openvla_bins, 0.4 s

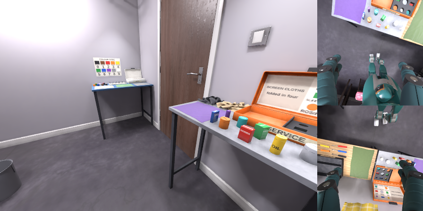R 467 -210 -89, 0 94 35, -70 -25 67, 126, tips 0 -75 146, 12 74 147, -12 74 147. L 166 -289 187, 0 94 34, 70 24 -67, 126, tips 0 75 145, 12 -74 147, -12 -74 147. Base. Head 46 20. Camera 261, 0 -94 -34

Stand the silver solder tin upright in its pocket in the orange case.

128 128 128 128 128 128 255 128 128 128 128 128 128 128 128 128 128 128 128 128 128 128 255 128 128 128 128 128 128 128 128 128 185 178 117 128 128
